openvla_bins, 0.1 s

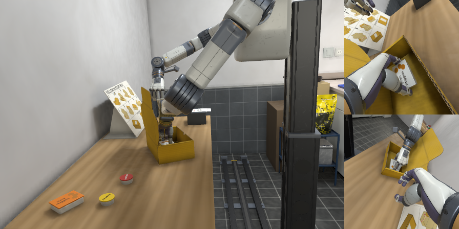R -55 -56 1486, 7 97 24, -6 25 -97, 34, tips 15 23 124, 24 72 125, 6 71 125, -10 40 66, -21 39 59. L -21 139 1320, 7 97 24, 30 21 -93, 87, tips 15 4 125, 23 -101 126, 6 -95 126, -10 -43 56, -22 -42 51. Base. Camera 1275, -7 -97 -24

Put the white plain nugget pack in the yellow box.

128 128 128 128 128 128 91 128 128 128 128 128 128 128 128 128 128 128 128 128 128 128 128 128 128 128 128 128 245 128 130 128 128 128 128 128 126 128 128 128 128 128 128 128 128 128 128
